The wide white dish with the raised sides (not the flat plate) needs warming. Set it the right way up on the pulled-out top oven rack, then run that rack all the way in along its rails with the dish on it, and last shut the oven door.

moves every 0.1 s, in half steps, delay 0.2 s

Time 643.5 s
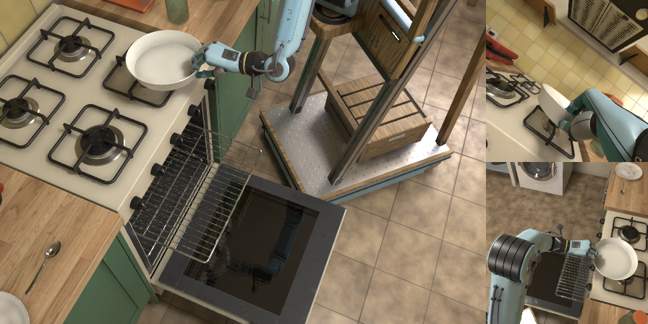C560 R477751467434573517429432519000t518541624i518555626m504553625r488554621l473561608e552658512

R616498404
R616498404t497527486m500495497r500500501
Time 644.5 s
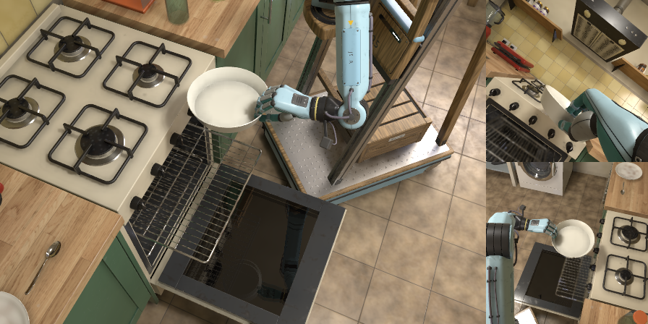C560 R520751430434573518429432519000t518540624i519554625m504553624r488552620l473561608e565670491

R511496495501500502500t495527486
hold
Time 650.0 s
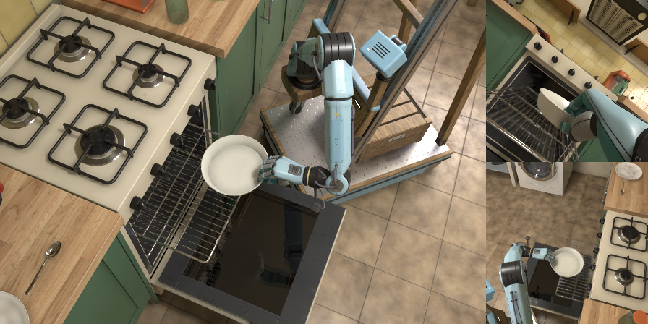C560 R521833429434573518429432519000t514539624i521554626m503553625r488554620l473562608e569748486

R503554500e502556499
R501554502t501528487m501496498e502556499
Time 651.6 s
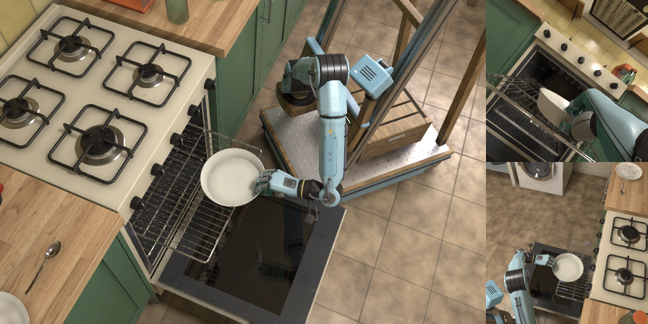C560 R514852430433572517431431519000t514539624i521555626m504553625r488554620l473561608e568767487

R397516521499500508500t503528487
R399516520497500510500
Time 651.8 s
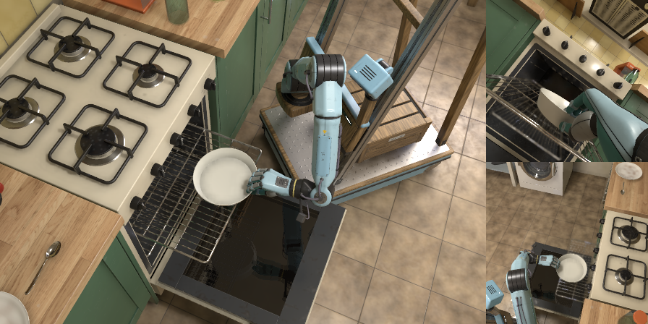C560 R508853431432572517431430520000t514539624i521555626m504553625r488554620l473561608e565767486

R402520520497500510500
R423526515
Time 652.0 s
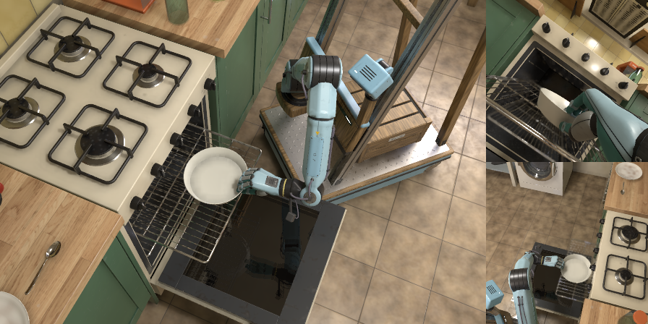C560 R500855433431570516433429520000t515539624i521555626m504553625r488554620l473561608e563768485

R448532512
R473532507
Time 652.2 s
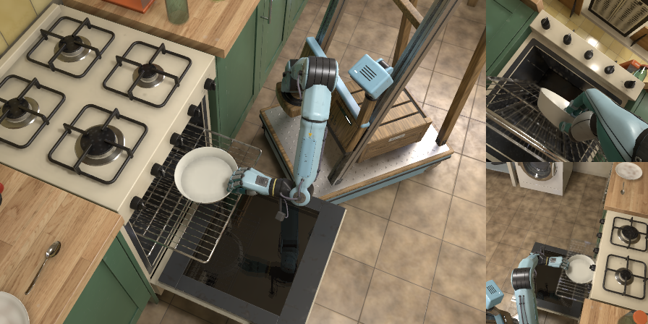C560 R492857434429569516434428521000t515539624i521555626m504553625r488554620l473561608e560769484

R491526504
R498514501
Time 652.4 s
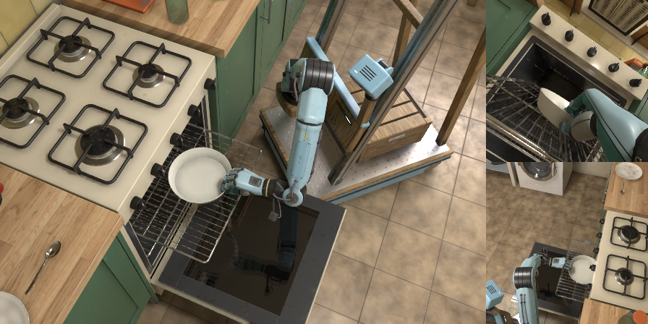C560 R489860435429569516434428521000t515539624i521555626m504553625r488554619l473561608e559771482

hold
hold
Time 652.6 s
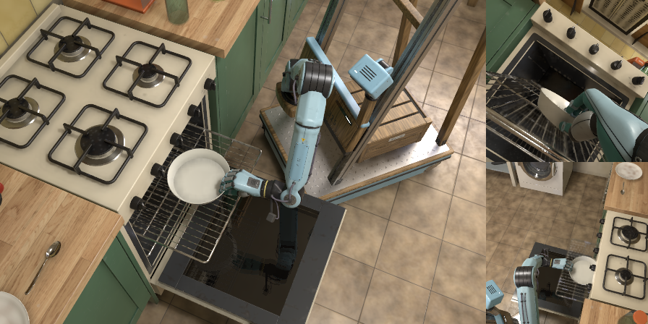C560 R489862435429569516434428521000t515539624i521555626m504553625r488554619l473561608e559772481

hold
hold
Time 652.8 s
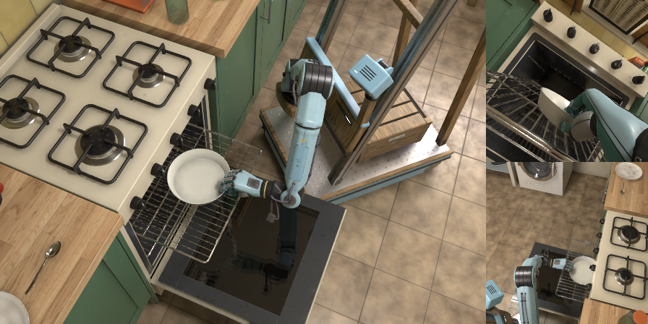C560 R489862435429569516434428521000t515539624i521555626m504553625r488554619l473561608e559772481

hold
R502498499500500503500
R503498498
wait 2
Rt504527487i499482492
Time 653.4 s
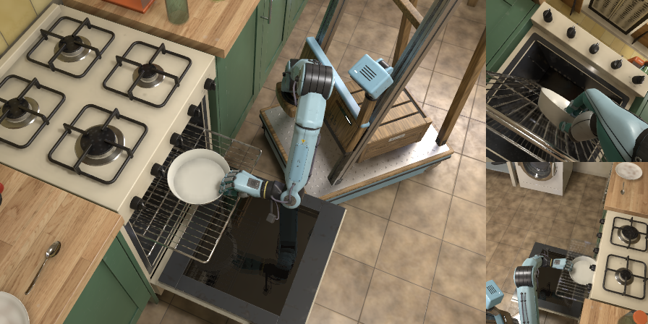C560 R489862434429569515435427522000t515539624i521555626m504553625r488554619l473561608e559772481

hold
R501498502i496483493
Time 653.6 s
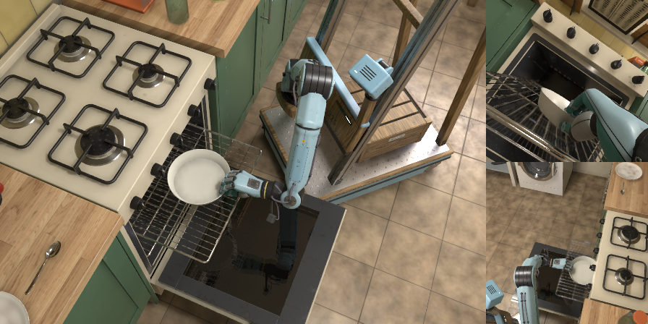C560 R489862434429569515435427522000t516539624i524555626m504553625r488554619l473561608e559772481

R501500502500500500500t499522491i493488495m500497498r500495497
R500498503t499507498i498496499m500499500r500498499
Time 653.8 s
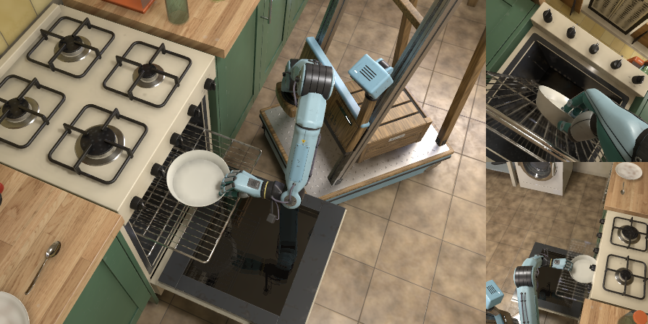C560 R489862434429569515435428522000t518539624i526554626m504553625r488554619l473562609e559772481

R501496502t500499500i503500500m501500500r500501500
Rt500499500i503500500m500501500l500501500
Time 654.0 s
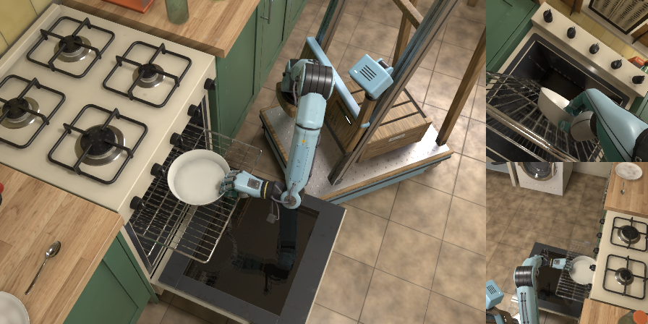C560 R489862434429569515434428522001t518539624i525556626m504553625r488554619l473562608e559772481

R500494500t499499500r500501500l500502500
Rt499499500i501500499m500501500r500501500l500502500
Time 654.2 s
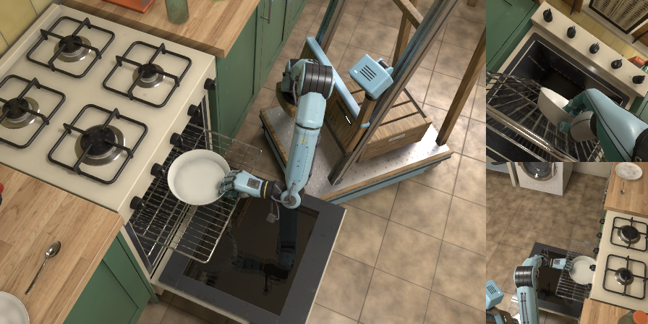C560 R489862434429569515434428522003t519537624i526557627m504554625r488555619l473562608e559772481

R503488500t499497500i501503499m500504500r500504501l500504500
R509472499499500496500t498494500i500508499m500508500r500508501l500507500
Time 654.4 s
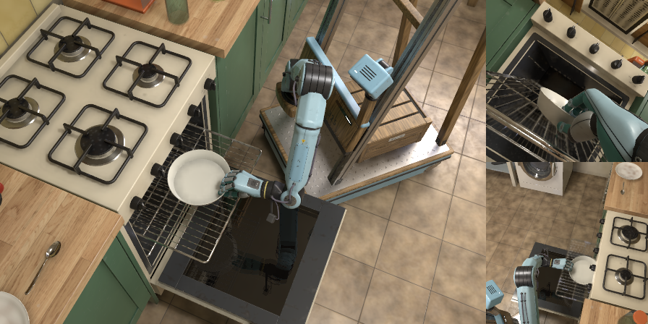C560 R489862434429569515434428522005t518535624i527557626m504554625r488556619l473564608e559772481

R518454495499500491500t497492499i498508499m500508500r500509501
R534440486497502482500t498496500i496504500r500506501l500503501
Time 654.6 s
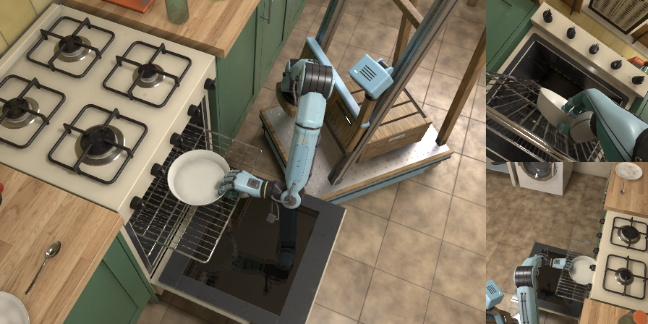C560 R490860434430569515434428522014t517532624i527562625m504560625r488561620l473568608e559771482

R554438476497504478500t499500500i495500500r500502501
R581454465496504471500r500499501l500499500
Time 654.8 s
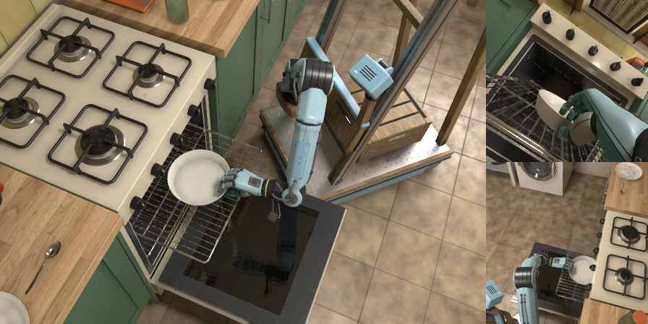C560 R492857433432572515432430522020t516529624i525565625m504562625r488565621l473570609e559769485

R599478457496504466500t499501500l500498500
R607506454496504466500l500497500
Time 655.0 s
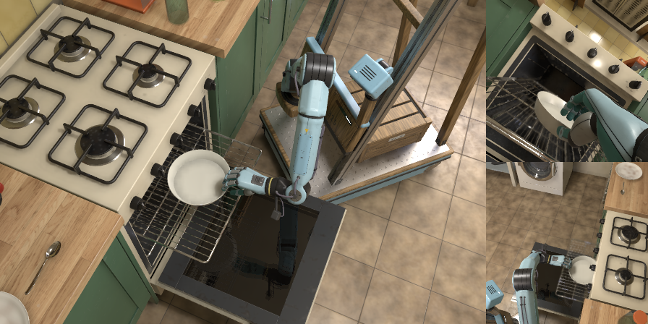C560 R499852430439578515426437524018t516530624i522564625m504563625r488564621l473569609e560766488

R601530456497504468500l500497500
R577558468497504475500
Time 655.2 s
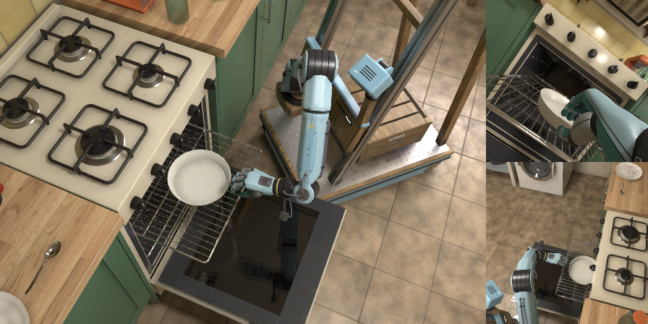C560 R508853426447583515421445526018t515530624i521563625m504563625r488564622l473567609e561765489

R549580480498502484500
R521592492
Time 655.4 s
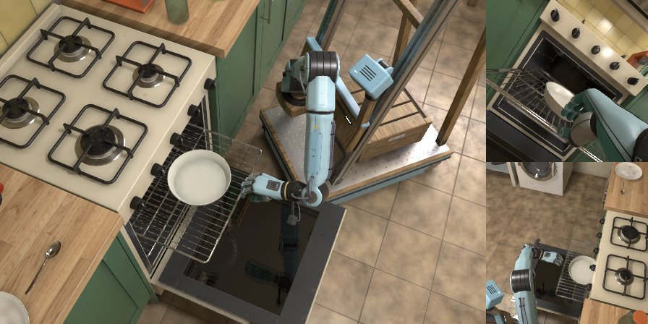C560 R514858424453587515417451527018t515530624i521563625m504563625r488564622l473566609e562767487

R501592502
R476572512499500498500
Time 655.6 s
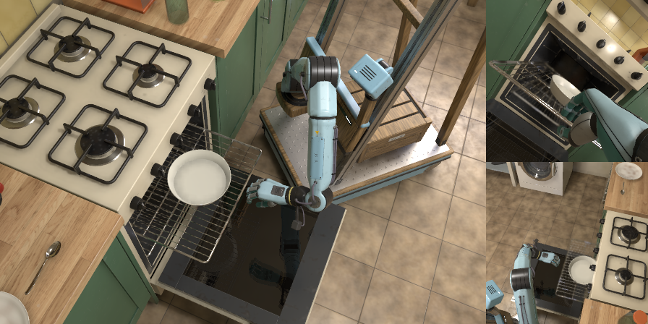C560 R516865423455588515416452527018t515530624i521563625m504563625r488564622l473566609e563770483

R456548521
R439524528
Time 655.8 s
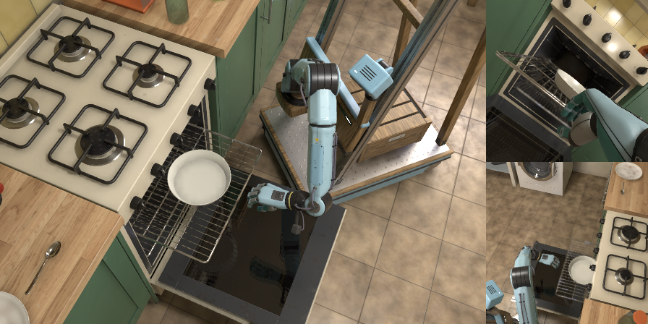C560 R514871424455588515416453527018t515530624i521563625m504563625r488564622l473566609e563773480

R430508532
R414500538e458486517
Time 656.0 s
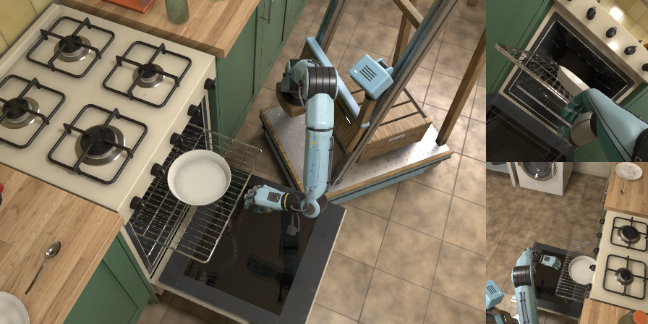C560 R509874426455588515416453527018t515530624i521563625m504563625r488564622l473566609e561773480

R397498545
R384498550m499503501
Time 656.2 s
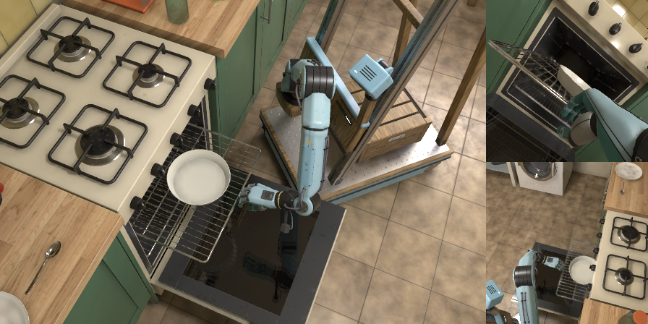C560 R503874428455588515416453527017t515530624i521563625m504561624r488564622l473566609e559772481

R377496555
R374496557m499503501
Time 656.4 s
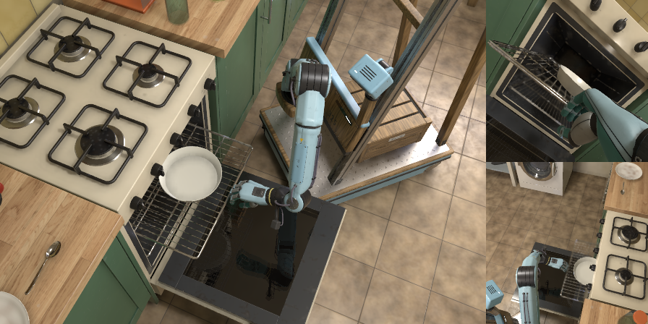C560 R496874431455588515416453527017t515530624i521563625m504561624r488564622l473566609e554771482

R372496558m500504501
R372496558
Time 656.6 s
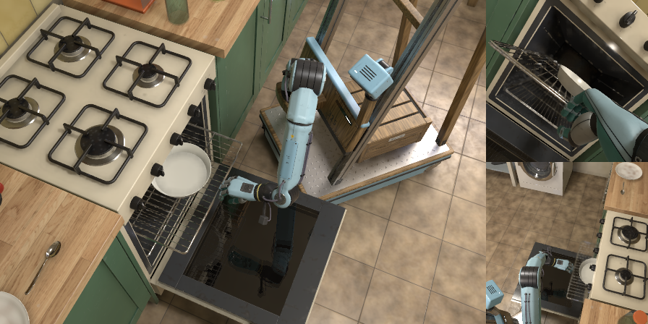C560 R484874437455588515416453527017t515530624i521563625m504561625r488564622l473566609e550770484

R373496555
R379496553m500504501
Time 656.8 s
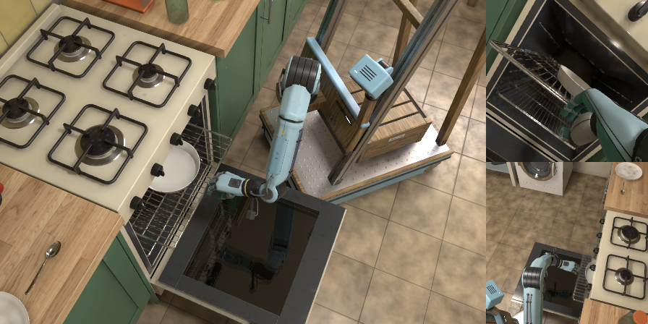C560 R473874441455588515416453527018t515530624i521563625m504562625r488564622l473566609e546769486

R386496551
R407496541
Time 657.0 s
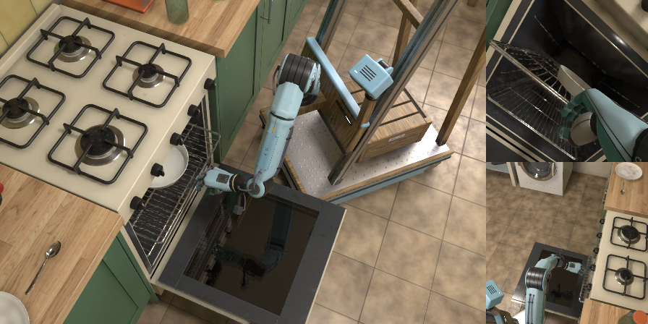C560 R464874445455588515416453527018t515530624i521563625m504563625r488564622l473566609e542769487

R430496532m500503501
R458496520m500502501
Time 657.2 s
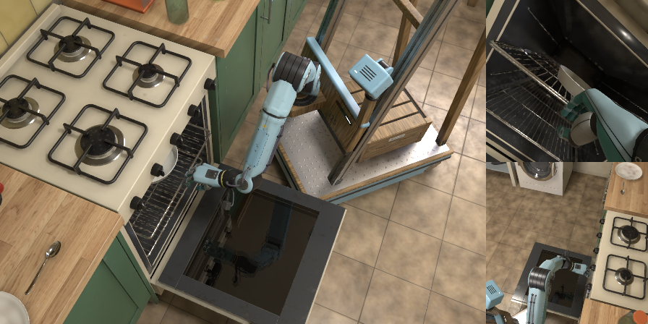C560 R456874448456588515416453527019t515530624i521563625m504564625r488564622l473566609e539769488

Rm500501501
hold
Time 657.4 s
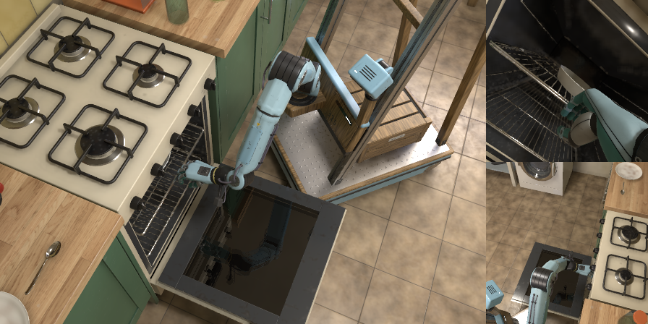C560 R453874450456588515416453527019t515530624i521563625m504565626r488564622l473566609e537769489

hold
hold
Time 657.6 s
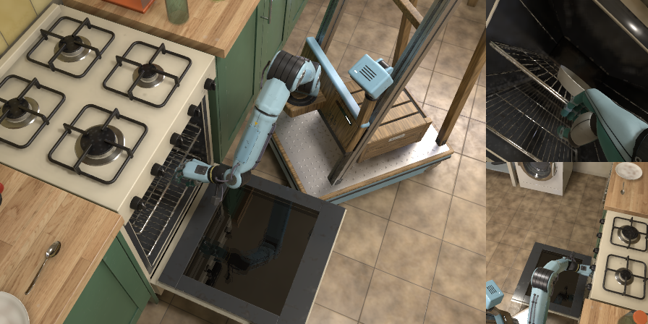C560 R452873450455588515416453527019t515530624i521563625m504564626r488564622l473566609e537769489

Rm500501500
R497498502m500501500
R491498504m500500501
R487498506m500500501
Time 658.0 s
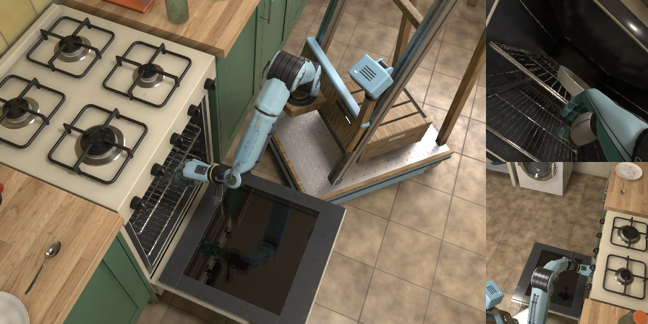C560 R452873450455588515416453527019t515530624i521563625m504564626r488564622l473566609e537769489

R486498508m500501500
R486498508m500501499
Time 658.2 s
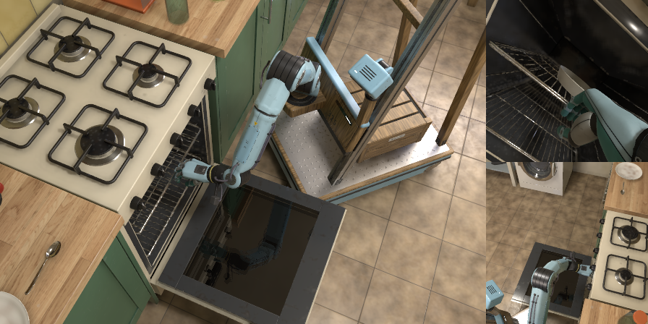C560 R451873451455588515416453527018t515530624i521563625m504563626r488564622l473566609e536770489

R486498508
R486498508
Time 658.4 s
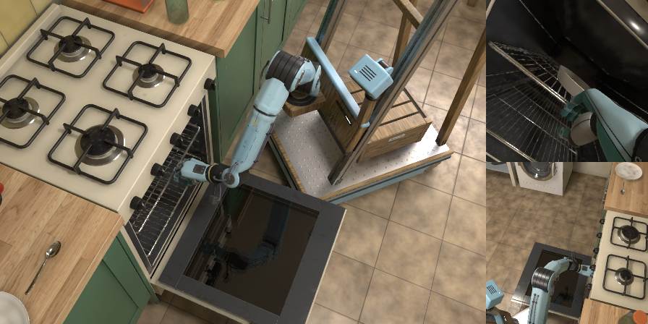C560 R450873451455588515416453527018t515530624i521563625m504562625r488564622l473566609e536770489

R486498508
R484498509m500503501
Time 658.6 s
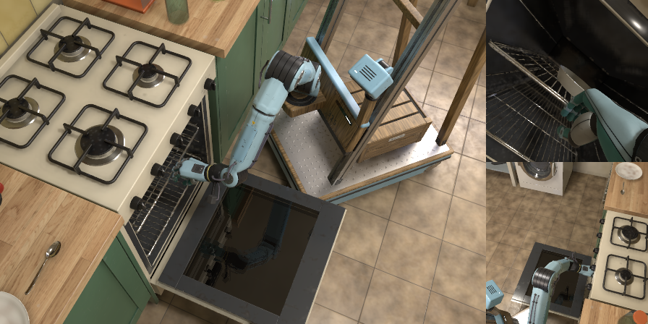C560 R449873451455588515416453527017t515530624i521563625m504561624r488564622l473566609e535770489

R482498510
R503498500m500507502
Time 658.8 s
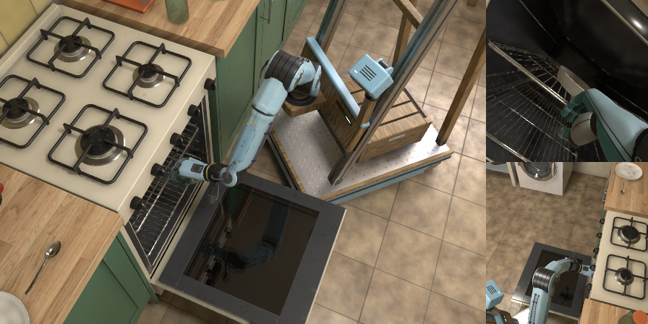C560 R448873452455588515416453527016t515530624i521563625m504558623r488562621l473566609e535770489

R504500499m500509503r499503501
Rm500511504r499505501
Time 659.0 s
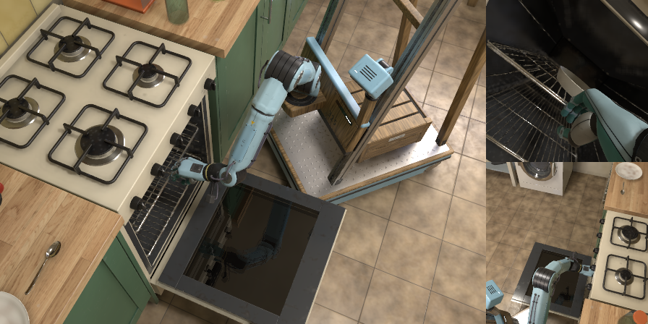C560 R448873452455588515416452527015t515530624i521563625m504557623r488560621l473566609e535770489

Rm499510503r500502500
hold
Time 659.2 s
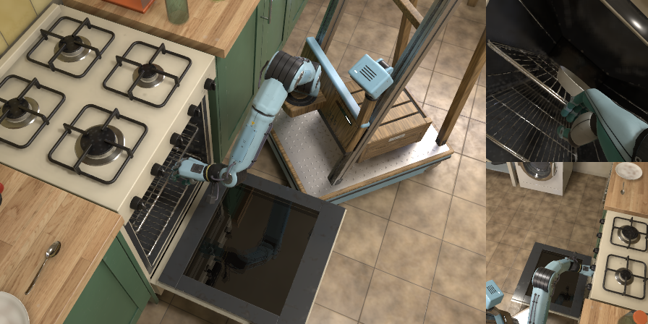C560 R449873451455588515416452527017t515530624i521563625m504561624r487564622l473566609e535770489

hold
R521498495t500497500i500502500m500511502r500502500l500502500
R550498487t500494500i500506500m500516502r500505500l500506500
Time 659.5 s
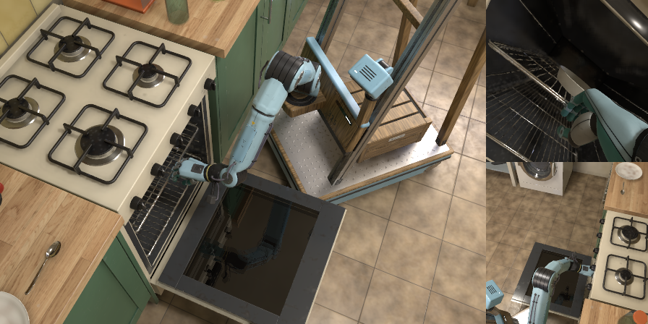C560 R449874451455588515416453527018t515530624i521563625m504562625r488564621l473566609e535770489

R590496471t500491500i500509500m500519501r500508500l500509500
R625498459502498499500t500490500i500511500m500511499r500510500l500510500
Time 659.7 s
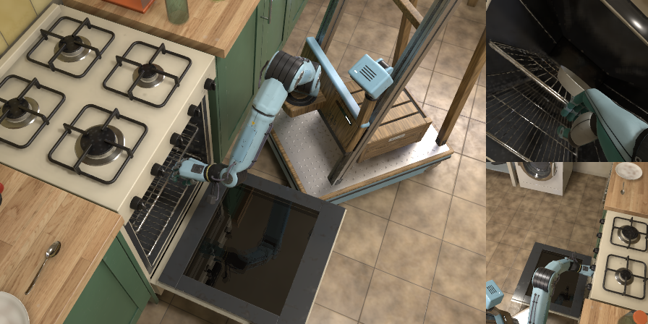C560 R451874451455588515416453527026t515527624i521566625m504571627r488567621l473569609e536770489

R649498451509494499500t500489500i500511500m500504498r500511500l500510500
R666500447520486498500t500489500i500511500m500503499r500511500l500510500
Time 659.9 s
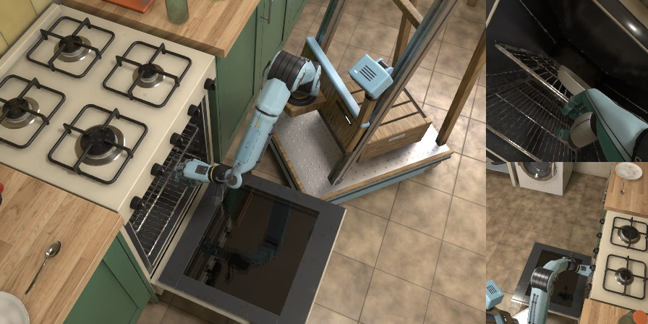C560 R460873448455588515416453527041t515521624i521573625m504581626r488573622l473575609e540769488

R671502448541472496500t500489500i499510500m500505500r500511500l500510500
R674506449559460493500t500489500i499510500m500508500r500511500
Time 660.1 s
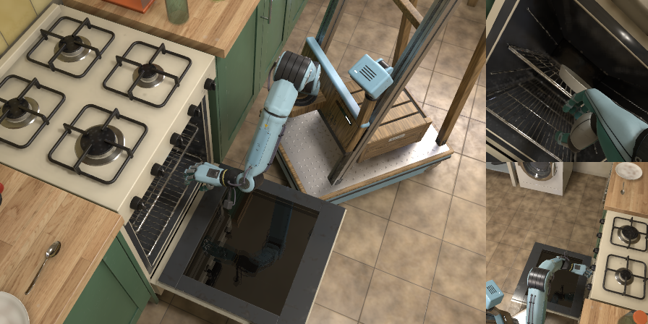C560 R469874445455588516416452525049t515516624i522578625m504582625r488578622l473581609e546768487

R668512453576448490500t500489500i500510500m500510500r500511500l499509498
R660512456585442489500t500489500i500511500m500511500r500510500l499509496
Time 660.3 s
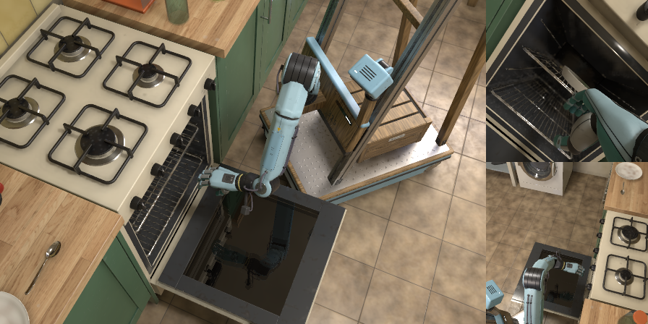C560 R482874441455586522414451513061t515509624i521585625m504585625r488586622l473588609e551769485

R654514458591436487500t500489500i500510500m500511500r500510500l499510496
R653514461594436488500t500489499i500510500m500510500r500510500l500509496
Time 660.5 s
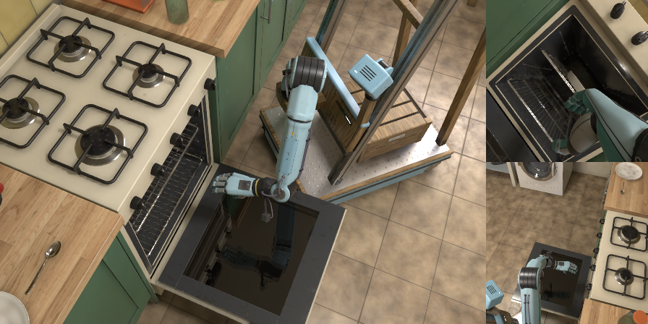C560 R498875437452580536412455484079t515500624i521594625m504594625r488595622l472594607e557770484

R652516462594434488500t501491499i500507499m500509500r500509500l500507496
R653516463594434488500i500505499
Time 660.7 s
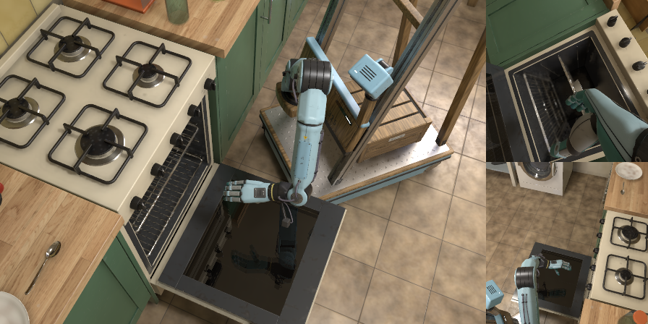C560 R507876434449574544415462465090t515494624i521599625m504599626r487600622l472599605e561771482

R652520466594434488500
R653526468594434488500t500499500e541532471
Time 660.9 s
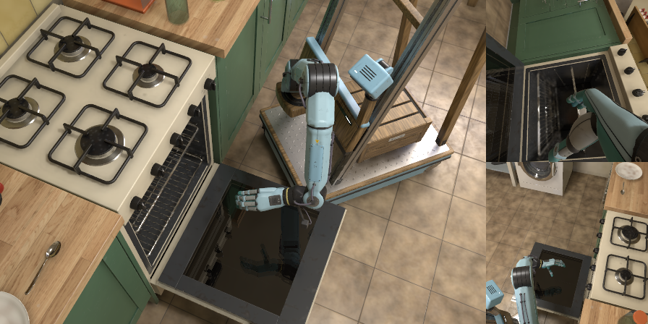C560 R519877432442563552422476442096t515489623i521604625m504605626r487606622l472602603e565773480

R653534468594436488500
R652542469594436488500
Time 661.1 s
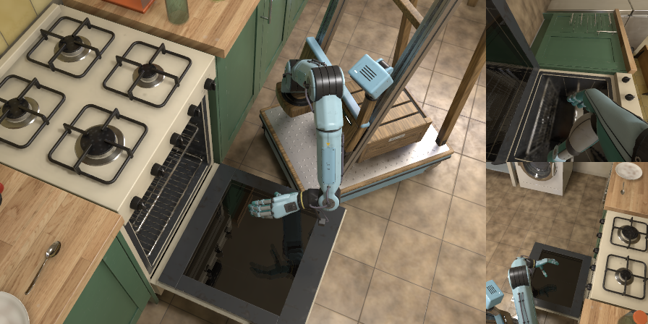C560 R534878428432548556437501422096t516487623i521606624m504606626r487607622l473601604e569775478

R653550471594434488500
R651558472594434488500
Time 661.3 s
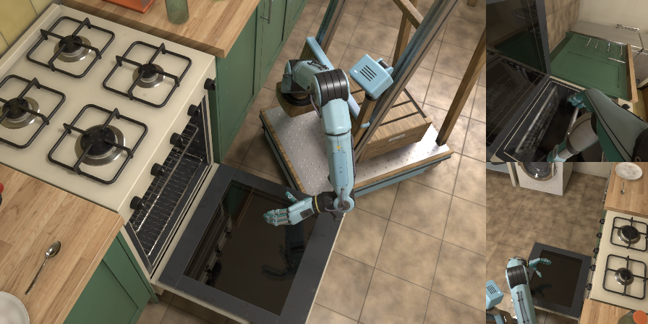C560 R545881426424536554452524416096t515487623i521606624m504606626r487607622l473601604e572778475

R651564475594434488500
R649568476594434488500
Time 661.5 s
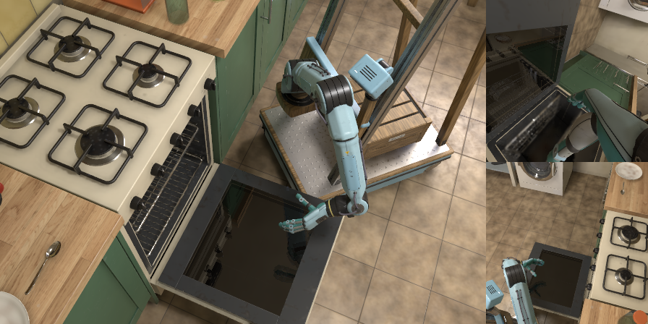C560 R557885423416525547468547418096t515488623i521606624m504606626r487607622l473601604e576783472

R649570476594434488500
R649570476594434488500
